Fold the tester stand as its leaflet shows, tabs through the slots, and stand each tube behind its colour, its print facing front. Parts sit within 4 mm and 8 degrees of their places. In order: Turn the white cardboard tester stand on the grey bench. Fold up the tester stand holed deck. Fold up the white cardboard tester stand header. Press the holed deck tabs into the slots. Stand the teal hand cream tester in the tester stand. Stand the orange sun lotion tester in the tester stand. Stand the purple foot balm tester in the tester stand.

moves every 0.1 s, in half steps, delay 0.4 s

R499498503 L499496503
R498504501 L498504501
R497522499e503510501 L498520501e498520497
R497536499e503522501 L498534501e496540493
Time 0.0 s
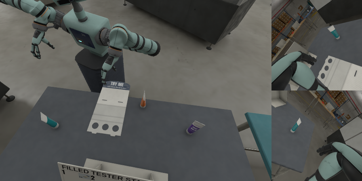C556 R375618392500600500453500412080t513490603i518589604m503590605e321568450 L471621352500600500547500588081t513510603i518411604m503410605e531618410

R498536501e502532499 L498538501e495548492
R499524503e503524501 L498524501e496536493
R501506509e503508505 L500506507
Re503496505
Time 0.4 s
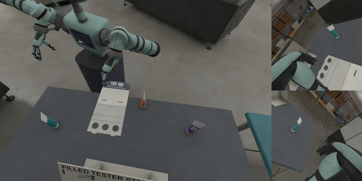C556 R375620392500600500453500411080t513490603i518589604m503590605e321569450 L471623352500600500547500588081t513510603i518411604m503410605e531620410

hold
hold
hold
hold
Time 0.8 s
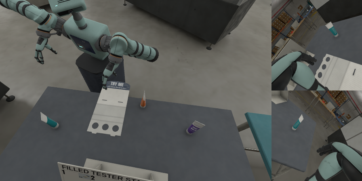C556 R375626391500600500453500412080t513490603i518589604m503590605e321574451 L471629352500600500547500588081t513510603i518411604m503410605e530628408

R499500503501500497500
R506500506501502494500 L500496504
R513504509503504486500e502500499
R522508512507506477500e498500501
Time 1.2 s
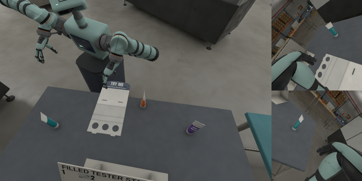C556 R375626392500600500453500411080t513490603i518589604m503590605e322573451 L471629353500600500547500588081t513510603i518411604m503410605e530628409

R528510515511510469500e496504498
R537510517513514461500e495506496
R547506518517520452500e493508497
R556500521522526441500e492508498
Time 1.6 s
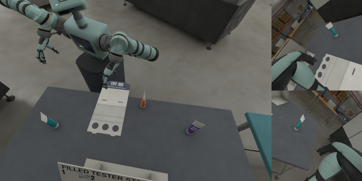C556 R378627393508600502452506413080t513490603i518589604m503590605e321573451 L471629353500600500547500588081t513510603i518411604m503410605e530628409

R564492523525532435500e489510498
R569480520531540429500e488510496
R571466515538548422500e486512497
R567450505545554415500e485512498
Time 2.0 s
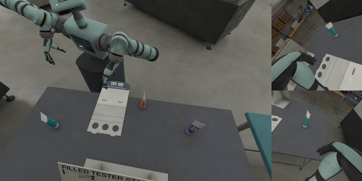C556 R388629396540591510447532422080t513490603i518589604m503590605e320574451 L471629352500600500547500588081t513510603i518411604m503410605e530628409

R561434492552562410500e483512499
R549420476562570407500e485512498
R531414459570576404500e482516497
R508412441576580403500e482518497
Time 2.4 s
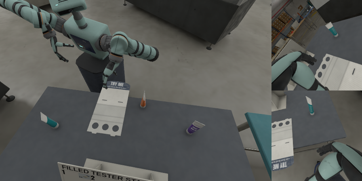C556 R405623399584553508456576452080t513490603i518589604m503590605e318575451 L471629353500600500547500588081t513510603i518411604m503410605e530628409

R482418426582582401500e480518498
R458432418589582401500e482516497
R444448419590580403500
R437466426588576404500
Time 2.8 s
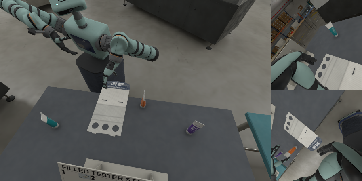C556 R415604391593492465511599508080t513490603i518589604m503590605e316577451 L471629353500600500547500588081t513510603i518411604m503410605e530628409

R429484436586574408500
R425504448584574412500e496506498
R424524463581574415500e495508496
R425542479579572422500e496504498
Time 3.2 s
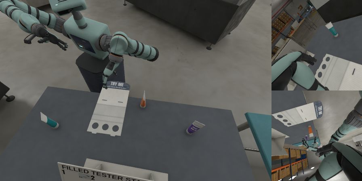C556 R406592373548481414577555531080t513490603i518589604m503590605e313579451 L471629352500600500547500588081t513510603i518411604m503410605e530628409

R431552496574568430500e499502498
R441556511571566436500e500500500
R450558522566564444500e502500499
R459554533562558452500e502500499
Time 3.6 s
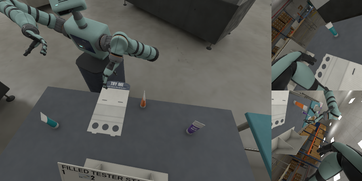C556 R389595360496529404598482490080t513490603i518589604m503590605e312580451 L471629352500600500547500588081t513510603i518411604m503410605e530628409

R469550541555554460500e502500499
R476542544551548468500e503498498
R482534542543542475500e502500496
R486526542537534479500e502500496
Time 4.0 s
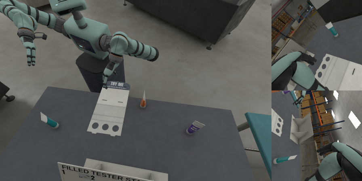C556 R374611363484583446556463426080t513490603i518589604m503590605e311580452 L471629352500600500547500588081t513510603i518411604m503410605e530628409

R490520537531528485500e501502497
R492512529524522490500e501502497
R494508520517514494500
R497502514510508496500
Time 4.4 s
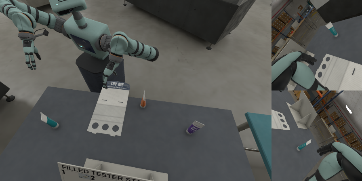C556 R370621373493598483520485403080t513490603i518589604m503590605e311580452 L471629352500600500547500588081t513510603i518411604m503410605e530628409

hold
R500498504
hold
hold
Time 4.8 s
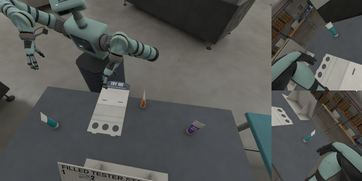C556 R369624379500600500505500400080t513490603i518589604m503590605e311580452 L471629352500600500547500588081t513510603i518411604m503410605e530628409

hold
hold
R498496504
R497494507
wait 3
L498496504
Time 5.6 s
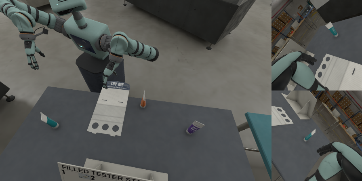C556 R369624379500600500504500400080t513490603i518589604m503590605e311580452 L471629352500600500547500588081t513510603i518411604m503410605e530628409

L495496503500502500500
L488498503499506498500
L478498502501510497500
L469498503502514496500e487492475
L463500505501518494500e484494470
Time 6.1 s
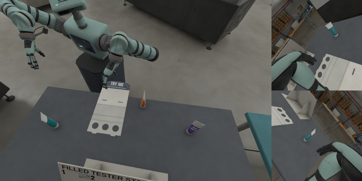C556 R369624379500600500504500400080t513490603i518589604m503590605e311580453 L471629353500600500547500588081t513510603i518411604m503410605e530628409

L457498506500520493500e481486470
L453496508499522491500e481484470
L453494511499524487500e477478467
L454492513498526485500e474470469
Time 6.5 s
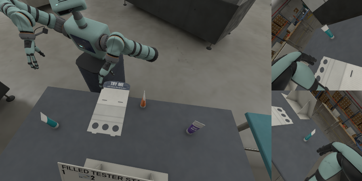C556 R369624380500600500504500400080t513490603i518589604m503590605e311580453 L467630353502600501553498585081t513510603i518411604m503410605e529627406

L455490514498526485500e475464476
L462486515497522483500e475456483
L473482517497520481500e477452491
L483480518494518480500e480452498
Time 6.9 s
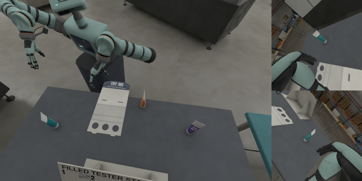C556 R369624379500600500504500400080t513490603i518589604m503590605e311580453 L456630354512599499568492573081t513510603i518411604m503410605e524623399

L493476516494514480500e486448511
L505472516495510482500e491448523
L519470514495504484500e497452533
L531468516494500487500e506460543
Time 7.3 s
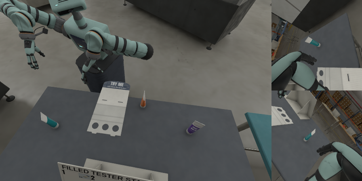C556 R369624379500600500504500400080t513490603i518589604m503590605e311580453 L449627356526596494577483561081t513510603i518411604m503410605e518613395

L543470516497496492500e511470552
L551472517498494497500e517480558
L558476520498492501500e522494557
L560480524502492506500e525508555
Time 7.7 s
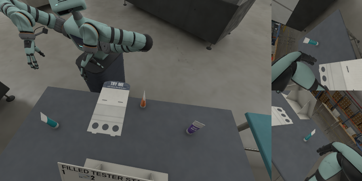C556 R368624379500600500504500400080t513490603i518589604m503590605e311579453 L451621359538592488578475557081t513510603i518411604m503410605e516602400

L559488522504492510500e525520551
L554496522504494514500e526530545
L550502523505494518500e526540541
L544508522506496520500e522544536
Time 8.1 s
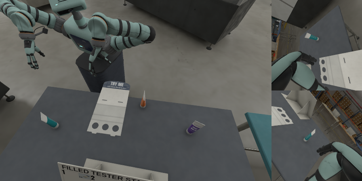C556 R369624379500600500504500400080t513490603i518589604m503590605e311579453 L461616361540591488575475561081t513510603i518411604m503410605e521598413

L536512520507500522500e519548526
L528514518507502522500e517548520
L521518518506502520500e512546516
R499498503 L514518515505504518500e509544511
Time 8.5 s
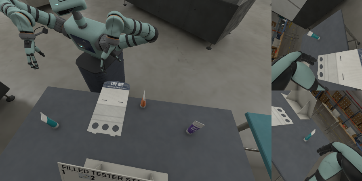C556 R369624379500600500504500400080t513490603i518589604m503590605e311579453 L475616367527596493575483564081t513510603i518411604m503410605e527604425

L509514511505504516500e506536506
L505512508504504514500e504530502
L503508508502504511500e503524501
L502504506502502506500e502514499
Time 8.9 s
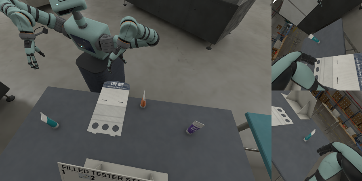C556 R369624380500600500504500400080t513490603i518589604m503590605e311579453 L480621370510599497578493562081t513510603i518411604m503410605e531615431

hold
hold
hold
hold
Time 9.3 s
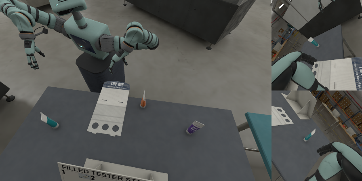C556 R369624379500600500504500400080t513490603i518589604m503590605e311580453 L481624371501600500581500559081t513510603i518411604m503410605e532623432

hold
L499494506
hold
L499494506
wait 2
